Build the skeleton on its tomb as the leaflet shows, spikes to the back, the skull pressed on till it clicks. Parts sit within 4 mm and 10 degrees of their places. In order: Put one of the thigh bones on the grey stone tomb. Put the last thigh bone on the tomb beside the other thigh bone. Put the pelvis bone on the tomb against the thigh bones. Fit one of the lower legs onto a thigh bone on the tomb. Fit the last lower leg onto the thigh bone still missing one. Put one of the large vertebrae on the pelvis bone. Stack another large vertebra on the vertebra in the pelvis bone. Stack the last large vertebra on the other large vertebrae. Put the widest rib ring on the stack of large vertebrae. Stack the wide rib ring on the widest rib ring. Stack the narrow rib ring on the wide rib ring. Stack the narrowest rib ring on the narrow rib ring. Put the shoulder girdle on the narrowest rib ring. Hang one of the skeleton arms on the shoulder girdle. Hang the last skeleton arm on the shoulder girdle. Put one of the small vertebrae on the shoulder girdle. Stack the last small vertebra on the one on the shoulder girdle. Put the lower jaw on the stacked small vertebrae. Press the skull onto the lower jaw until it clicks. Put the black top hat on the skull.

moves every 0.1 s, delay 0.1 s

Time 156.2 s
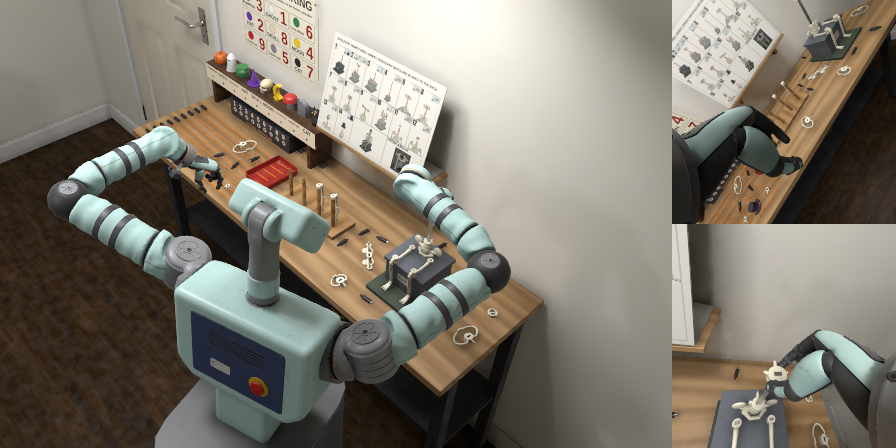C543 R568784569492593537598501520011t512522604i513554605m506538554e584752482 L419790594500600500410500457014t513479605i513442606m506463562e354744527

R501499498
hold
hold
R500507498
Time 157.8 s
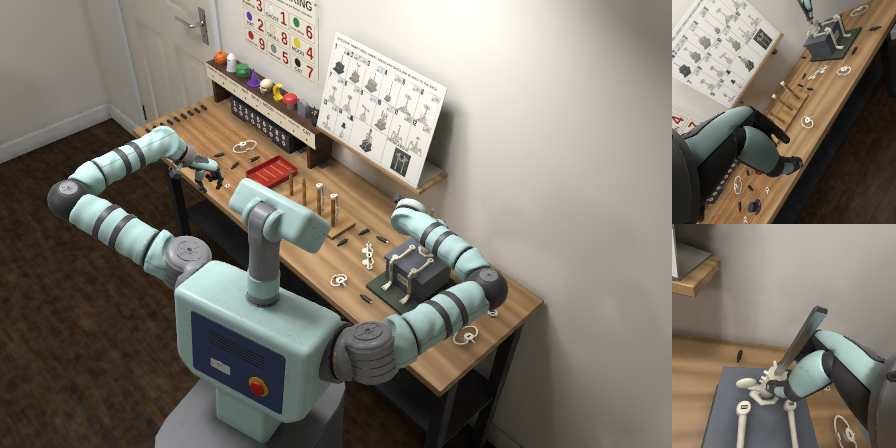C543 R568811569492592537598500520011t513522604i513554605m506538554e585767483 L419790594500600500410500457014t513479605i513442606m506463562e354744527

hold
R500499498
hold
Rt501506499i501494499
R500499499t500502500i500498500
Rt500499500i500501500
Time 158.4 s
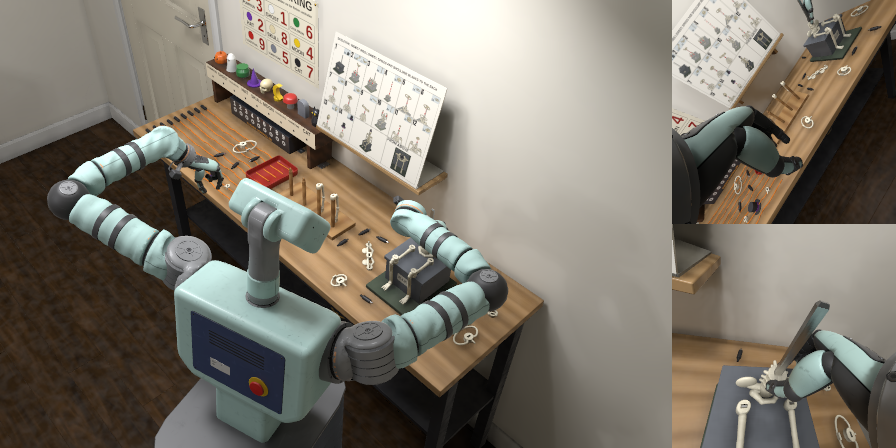C543 R568811569492592537598500520011t513522604i513554606m506538554e585767483 L419790594500600500410500457014t513479605i513442606m506463562e354744527

Rt500499500i500501500
Rt500498500i500502500
Rt500497500i500502500
Rt500495500i500506500m500500501
Rt500497500m500500502
Rt500499500m500499506
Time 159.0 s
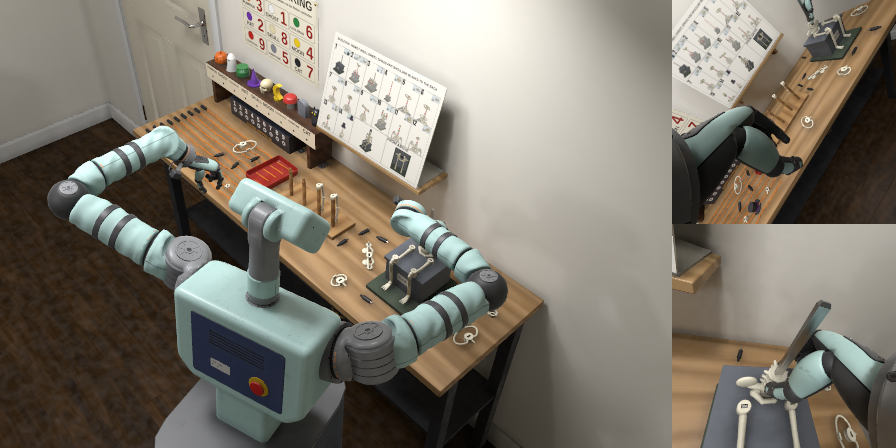C543 R568811569492592537598501520017t513518605i513558606m506538555e585767483 L419790594500600499410500457014t513479605i513442606m506463562e354744527

Rt500501500m500499506
R501497498
R501491497m500500503
R501486495500499500500
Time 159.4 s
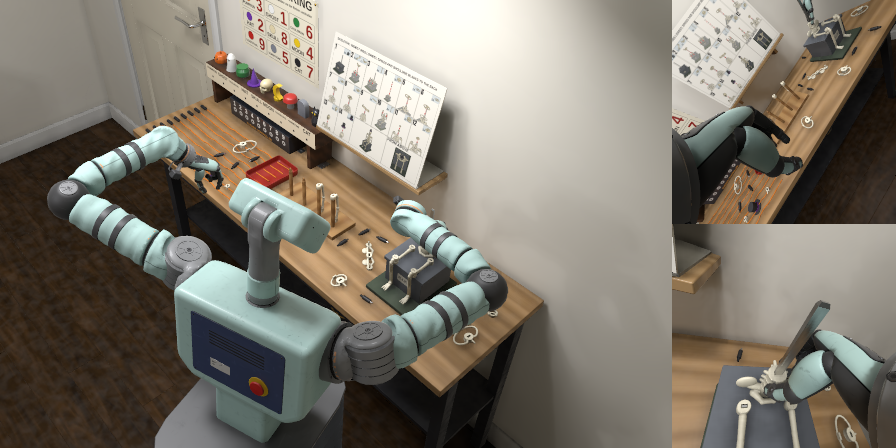C543 R568811569492592537598501520019t513517604i513562606m506536561e585767483 L419790594500600500410500457014t513479605i513442606m506463562e354744527

R503485487500497500500
R504487478500496500500
R505490470500494500500
R503491466500493500500
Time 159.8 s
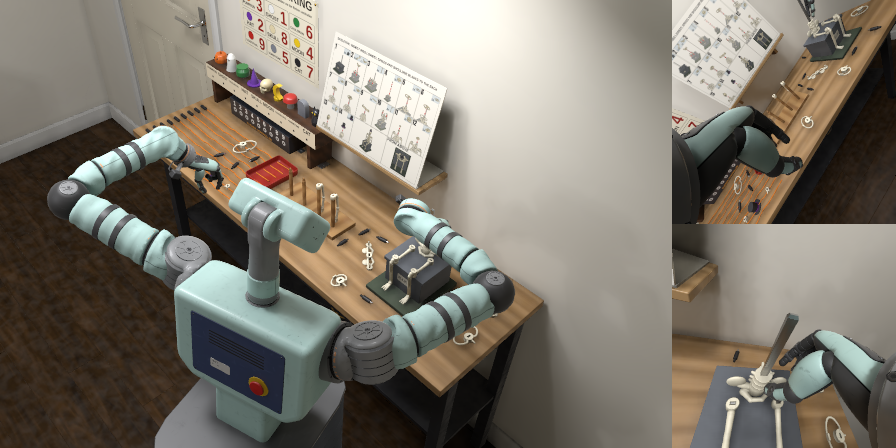C543 R569806564491592537597500523019t513518605i513562606m506537562e589764477 L419790594500600499410500457014t513479605i513442606m506463562e354744527

R498493463500492501500
R492494461499491501500
R488495461499491500500
R485496463499492500500
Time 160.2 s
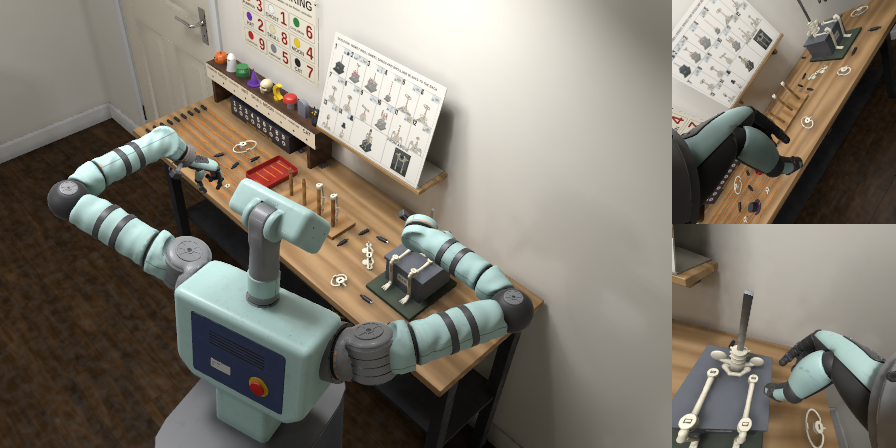C543 R568803548486592536594500535019t513518605i513562606m506537562e594761462 L419790594500600499410500457014t513479605i513442606m506463562e354744527

R486496471499494501500
R490498481499496501500
R495499490
hold
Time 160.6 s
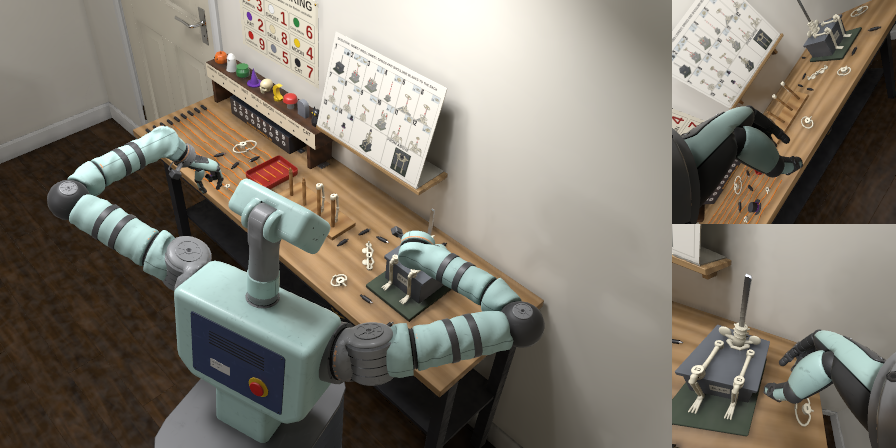C543 R562802535483592534590501544019t513518605i513562606m506537562e596758453 L419790593500600500410500457014t513479605i513442606m506463562e354744527

R500499499500500500500
hold
hold
hold
B502503503
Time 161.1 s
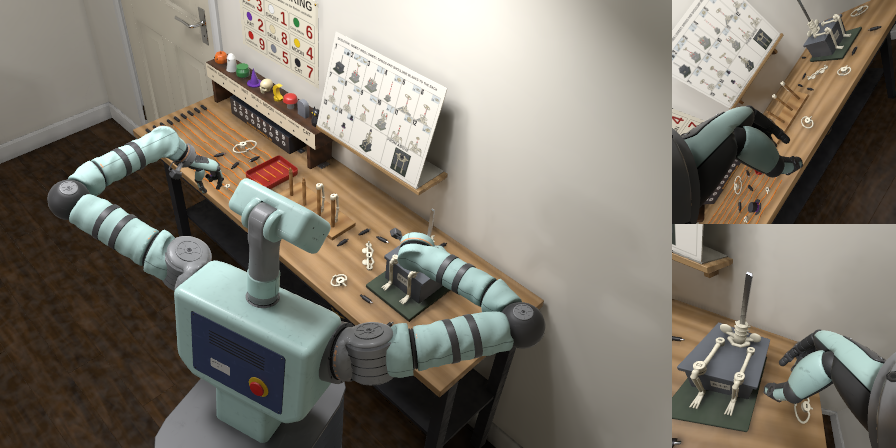C543 R562802535483593534590501544019t513518605i513562606m506537562e596758452 L419790594500600500410500457014t513479605i513442606m506463562e354744527

B506509507
B511515511
B515521516
B518526521
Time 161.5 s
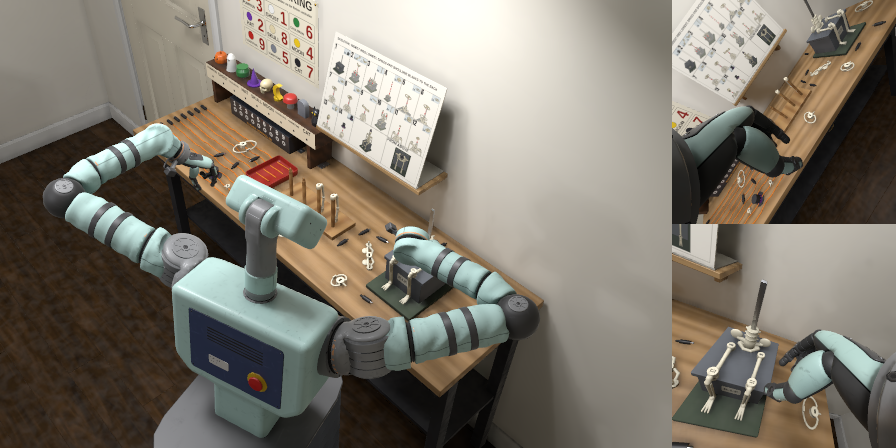C543 R558802542481592534589501546019t513518605i513562606m506537562e594758459 L413789597500600500411500455014t513479605i513442606m506463562e350744529

B522532526
B526538530
B529542533
B531546536
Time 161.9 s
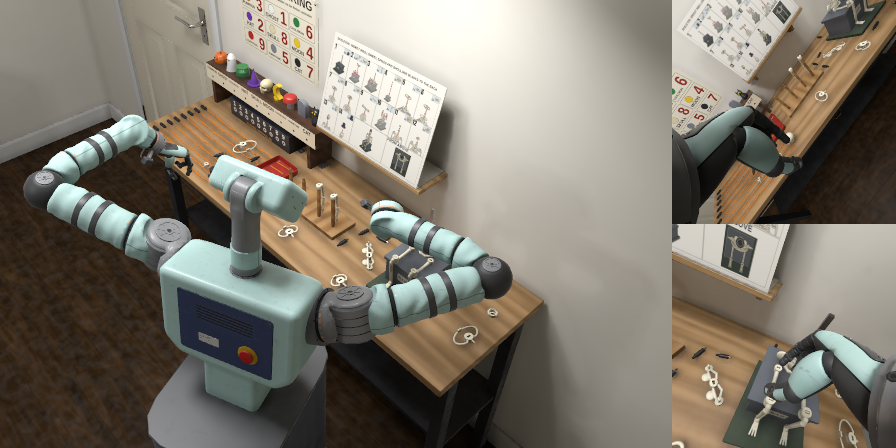C543 R541802567479592532584501554019t513518605i513562606m506537562e586758485 L393789609500600500415500447014t513479605i513442606m506463562e337744536

B533549538
B535552541
B537555543
B538557544
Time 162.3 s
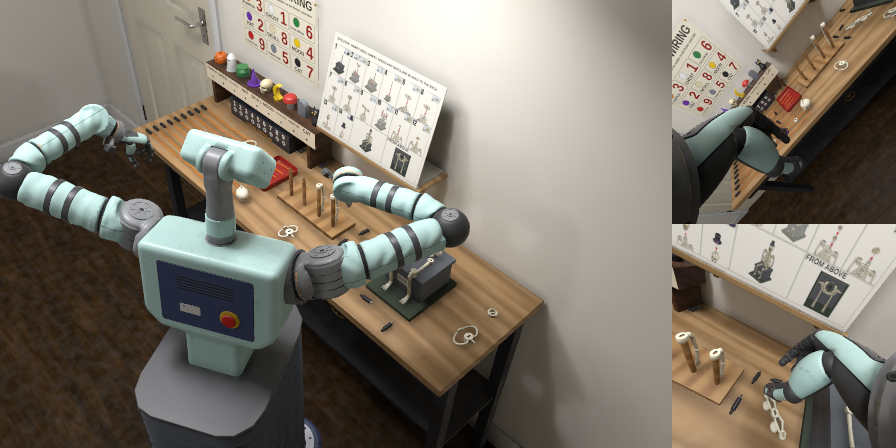C543 R514802600475592529577501564019t513518605i513562606m506537562e569758523 L361790624500600500422500437014t513479605i513442606m506463562e316744543

B538558545
B538559545
B538558545
B538556544
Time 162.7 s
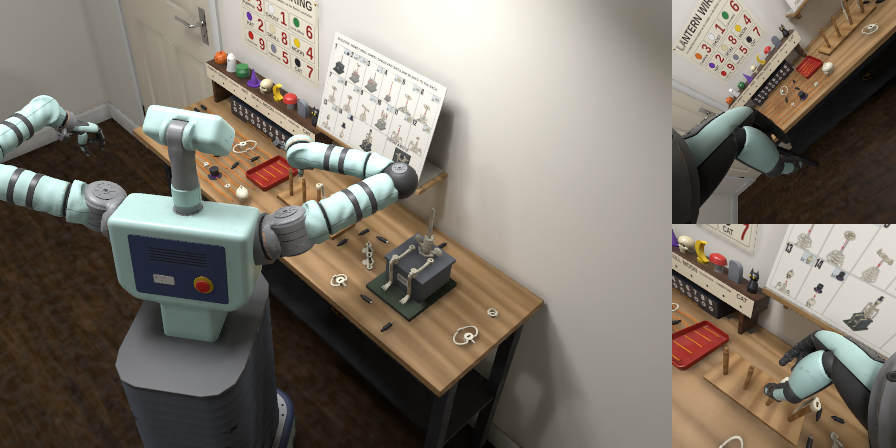C543 R473802638471593524566501575019t513518605i513562606m506537562e536758574 L318790637501600500433500426014t513479605i513442606m506463562e283744550

B537554543
B535552541
B533549538
B530546535
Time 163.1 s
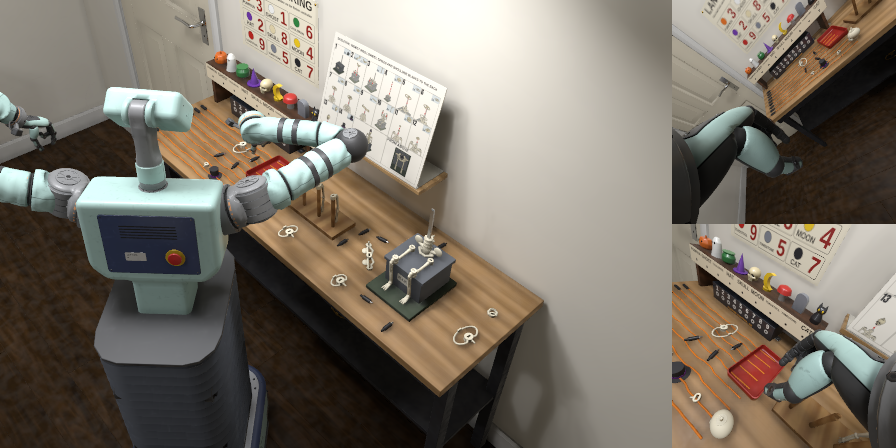C543 R440802660469593521557501582019t513518605i513562606m506537562e514758600 L287790642501600500442500419014t513479605i513442606m506463562e265744552

B527541532
B525536528
B522531524
B517525520
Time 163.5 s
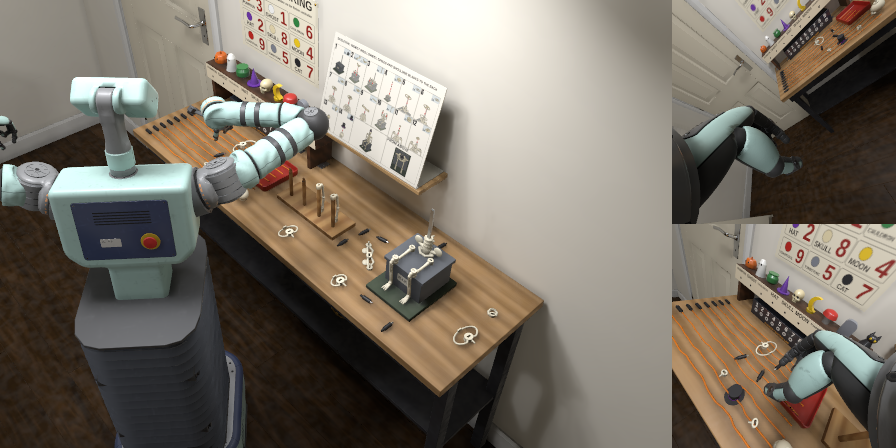C543 R411802676467593518549501587019t513518605i513562606m506537562e489758625 L259790643501600500450500414014t513479605i513442606m506463562e246744551

B513519516
B510514511
B505507505
hold
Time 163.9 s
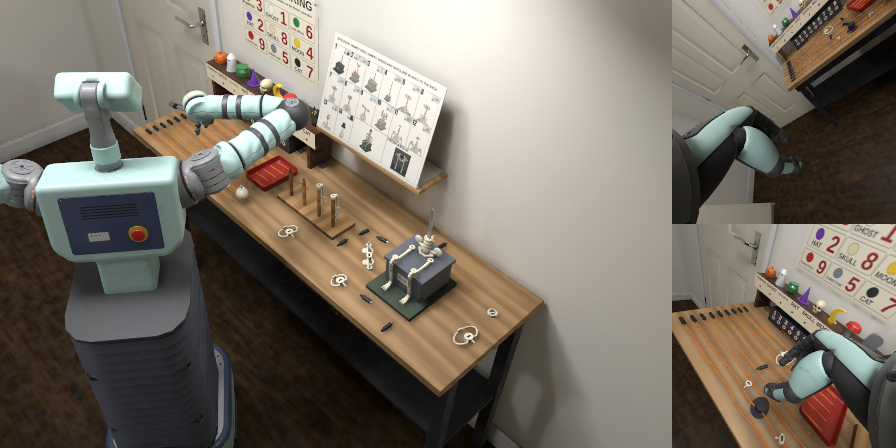C543 R397802682466593517545501589019t513518605i513562606m506537562e475758636 L247790643501600500453500412014t513479605i513442606m506463562e236744550

hold
hold
hold
hold
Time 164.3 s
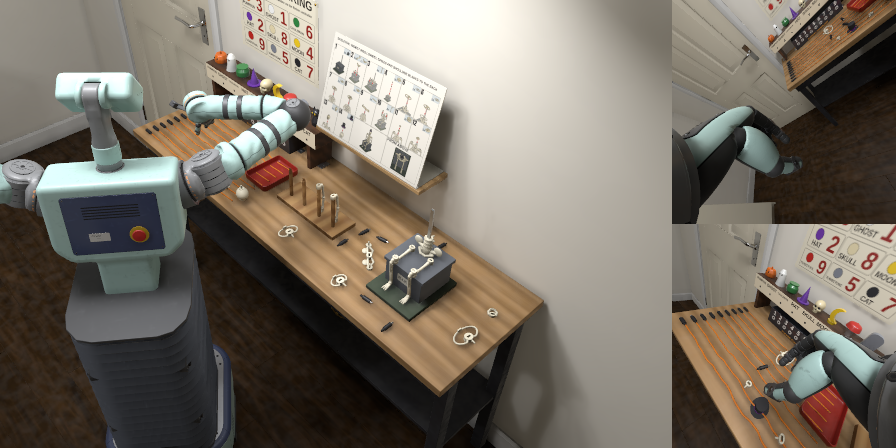C543 R398802682466592517545501589019t513518605i513562606m506537562e475758636 L248789643500600500453500412014t513479605i513442606m506463562e236744550

hold
hold
hold
R507504506500498500500
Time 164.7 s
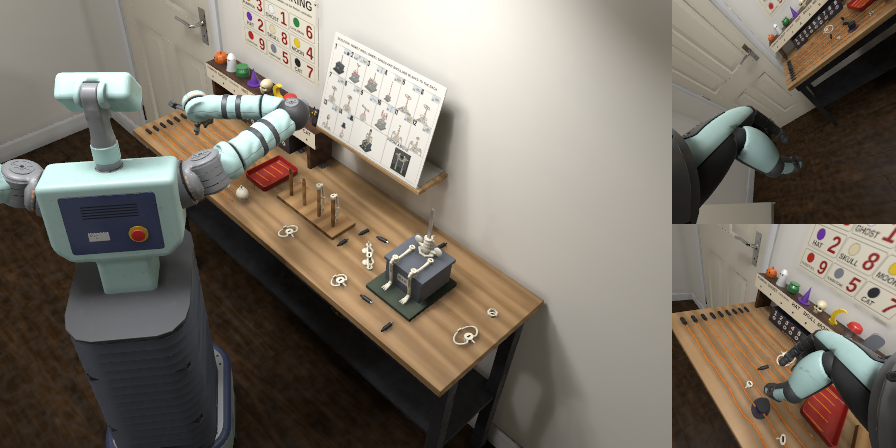C543 R397802682466593517545501589019t513518605i513562606m506537562e475758637 L248790643501600500453500412014t513479605i513442606m506463562e236744551

R512511515500495500500
R517518523500492500500
R521523530501489500500
R524526534501487501500
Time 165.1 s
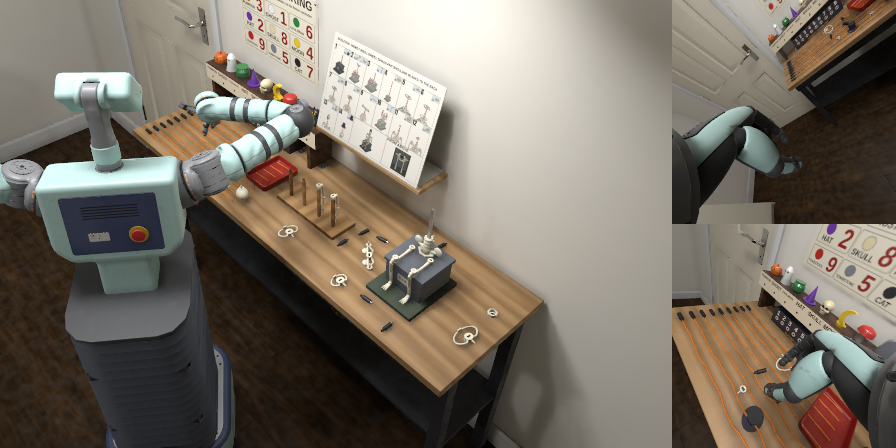C543 R403808690465593513537501593019t513518605i513562606m506537562e478762634 L248790643501600500453500412014t513479605i513442606m506463562e236744551

R526527535501486501500
R526527535501485500500
R525527535501485500500
R525527536501486501500
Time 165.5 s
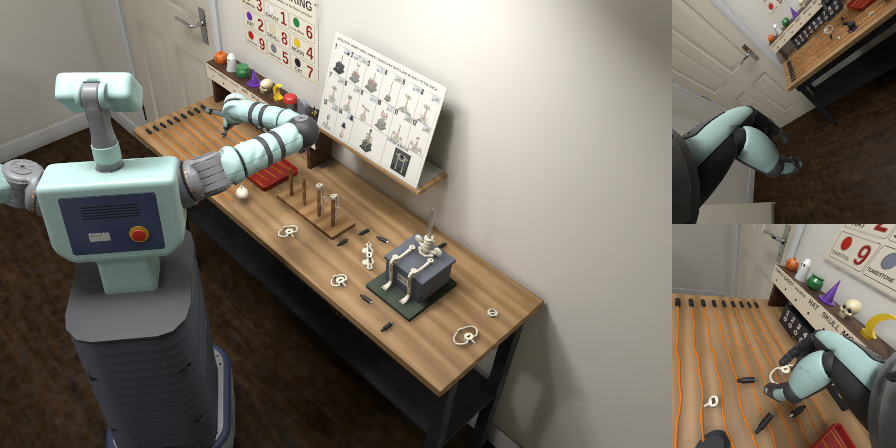C543 R414821706463593504515501599019t513518605i513562606m506537562e481768630 L248790643500600500453500412014t513479605i513442606m506463562e236744551

R525526536501486501500
R524526534501487500500
R522524531501489500500
R517518524501492500500
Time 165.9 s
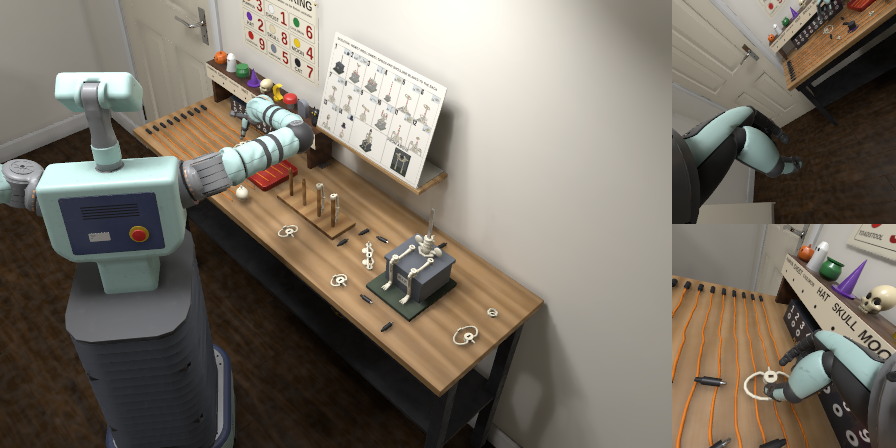C543 R424834721463593496494501600019t513518605i513562606m506537562e477776634 L248790643500600500453500412014t513479605i513442606m506463562e236744551

R511512516501495500500
R505505508
hold
R501498499501500500500
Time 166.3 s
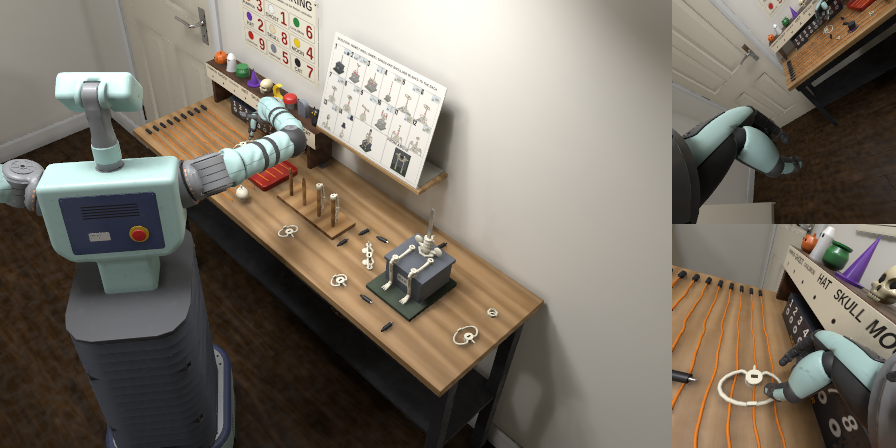C543 R429839728463593494487501599019t513518605i513562606m506537562e472783639 L248790643500600500453500412014t513479605i513442606m506463562e236744550

hold
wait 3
R499498499
hold
hold
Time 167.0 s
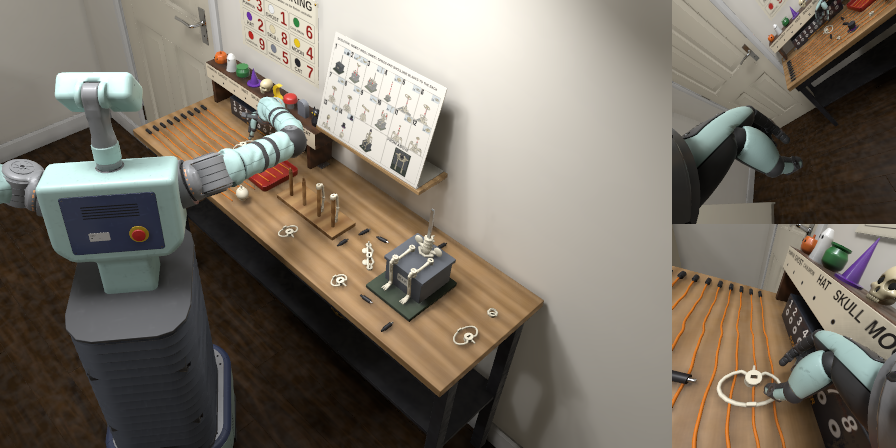C543 R429838728463593495487500599019t513518605i513562606m506537562e472783639 L248790643501600500453500412014t513479605i513442606m506463562e236744551

hold
hold
R500498499
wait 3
R494503498
R489508497
R487511496
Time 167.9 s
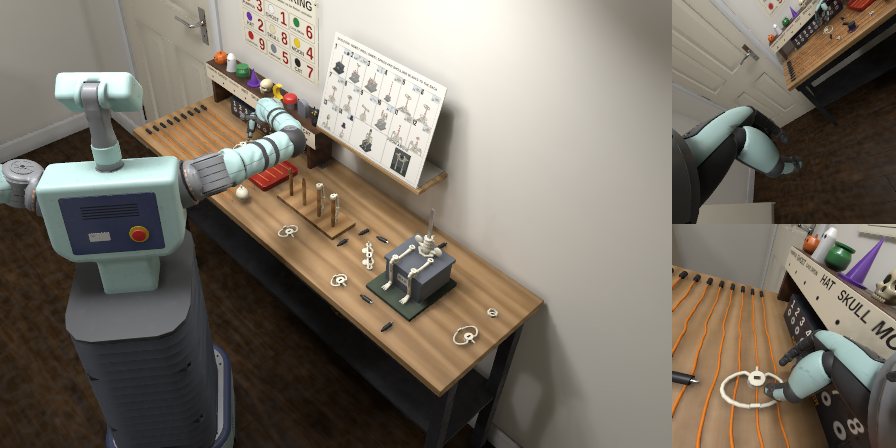C543 R427840727463593495487500599019t513518605i513562606m506537562e471783639 L248790643500600500453500412014t513479605i513442606m506463562e236744551

R487512496
R492512497
R496511498
R499508499
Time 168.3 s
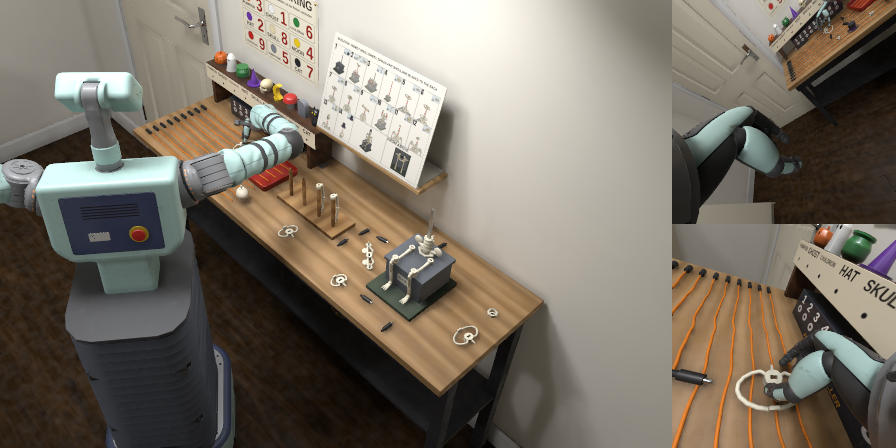C543 R422846727463593495487500599019t513518605i513562606m506537562e469786640 L248790643501600500453500412014t513479605i513442606m506463562e236744551

R501506499
R500503499
hold
hold
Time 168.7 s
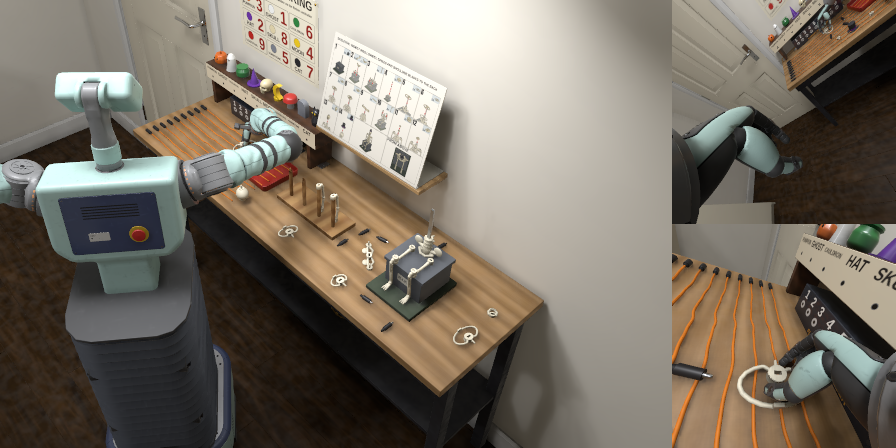C543 R422848727463593495487500599019t513518605i513562606m506537562e468788640 L248790643501600500453500412014t513479605i513442606m506463562e236744551

Rt500503500i500495500
Rt500505500i500493500
Rt500505500i500493500
Rt500505500i500492500
Rt500500499i500497499
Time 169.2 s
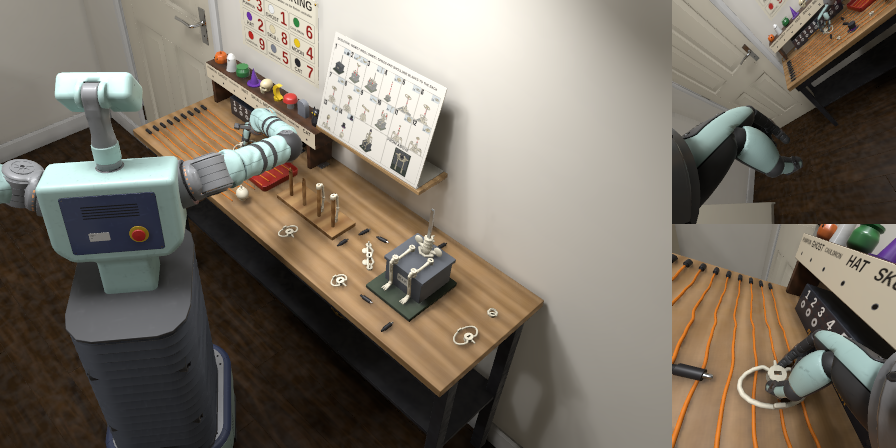C543 R422848727463593495487500599012t513521605i513556606m506537562e468788640 L248790643501600500453500412014t513479605i513442606m506463562e236744551

Rt500504499i501494498m500500499
Rt500507498i501492497m500500497
Rt501508498i501493498
Rm500500497
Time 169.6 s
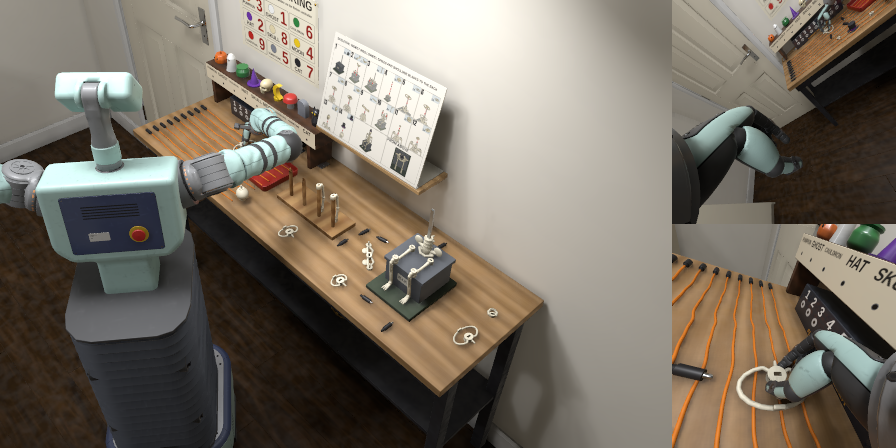C543 R422848727463593495487500599011t513521604i513553605m506537561e468788640 L248790643501600500453500412014t513479605i513442606m506463562e236744551

Rt501507499m500500497
hold
R500497498m500500497
R499490497
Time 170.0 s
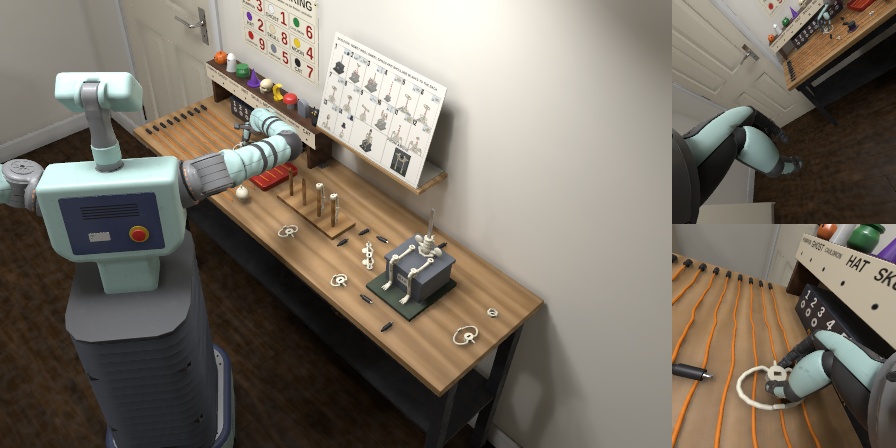C543 R422848727463593495487500599011t513521604i513553605m506537557e468788640 L248790643501600500453500412014t513479605i513442606m506463562e236744551

R497483494500501500500
R493476486500503500500m500501498e511478496
R488470478500505500500
R484466472500506500500
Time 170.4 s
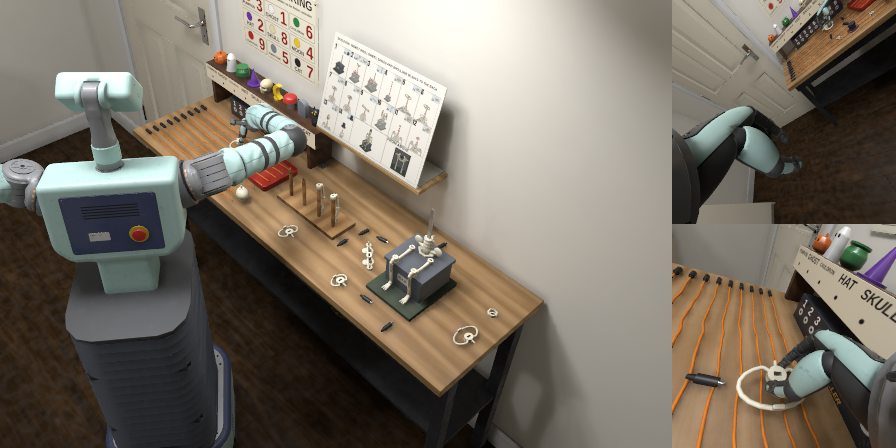C543 R419840722463593496490500600011t513521604i513553605m506537555e472782639 L248790643501600500453500412014t513479605i513442606m506463562e236744551

R481464468499507500500
R479464467499508500500
R479464467499508500500
R479463466499508501500
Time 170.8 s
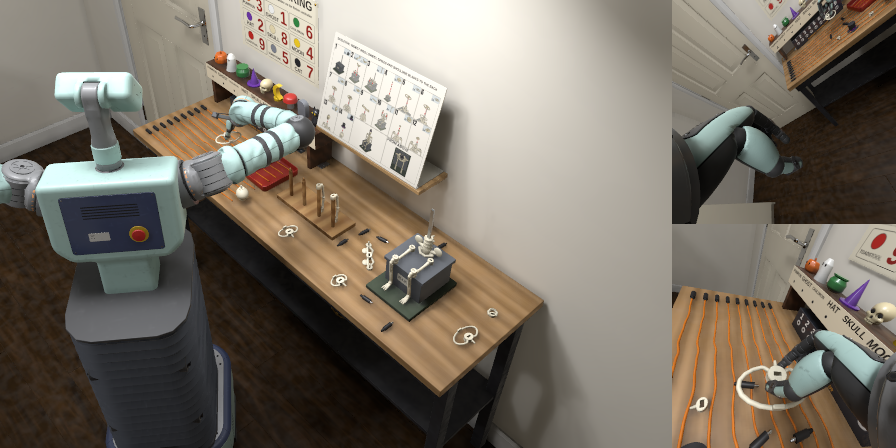C543 R411825709463593501502500600011t513521604i513553605m506538554e478771634 L248790643501600500453500412014t513479605i513442606m506463562e236744551

R479464466499508500500
R479464466499508500500
R480464467499508500500
R481465468499507500500
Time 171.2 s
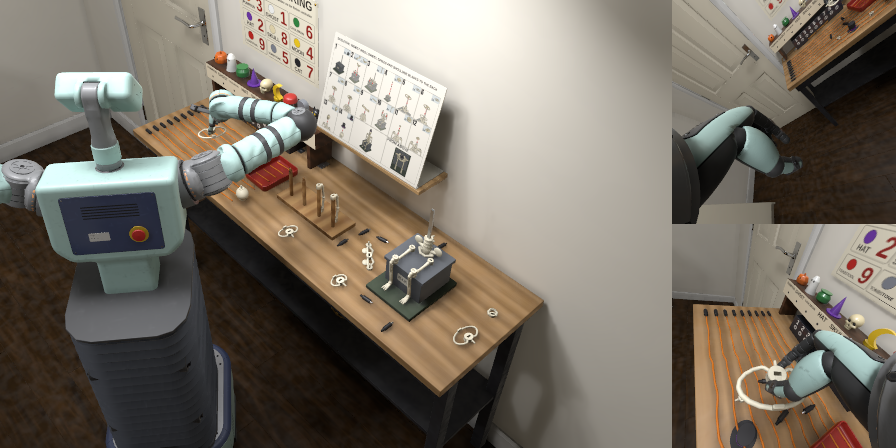C543 R401810695462593505515500599011t513521604i513553605m506538554e479763632 L248790643501600500453500412014t513479605i513442606m506463562e236744551

R482468470499506500500
R485475476499504500500
R490482484499502500500
R496490491499501500500
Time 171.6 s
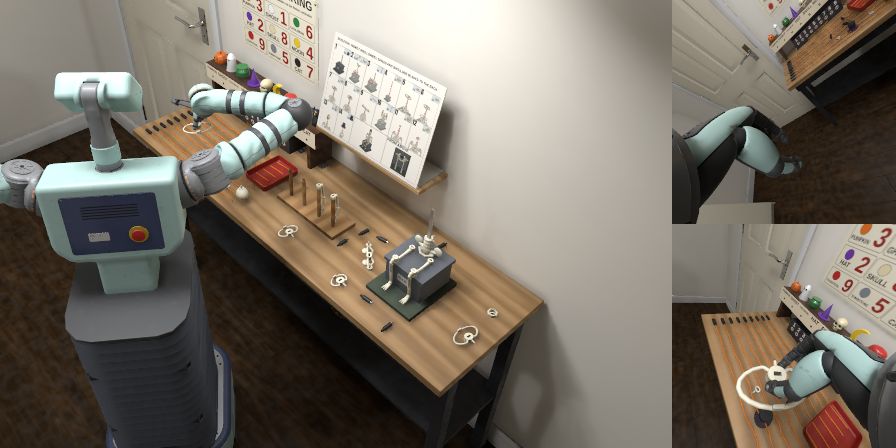C543 R393797683463592508524501597011t513521604i513553605m506538554e476755634 L248790643501600500453500412014t513479605i513442606m506463562e236744551

hold
hold
hold
B499499498
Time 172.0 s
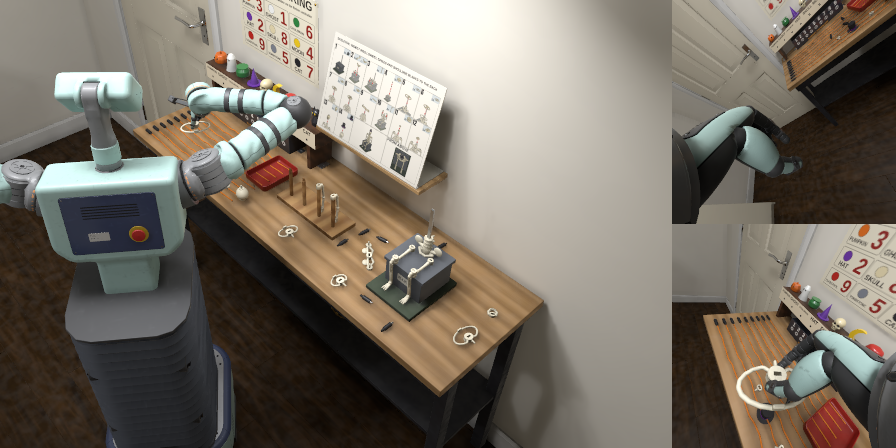C543 R393796682463593508524501597011t513521604i513553605m506538554e476755634 L248790643501600500453500412014t513479605i513442606m506463562e236744551

B497494491
B494487481
B490480472
B486474463
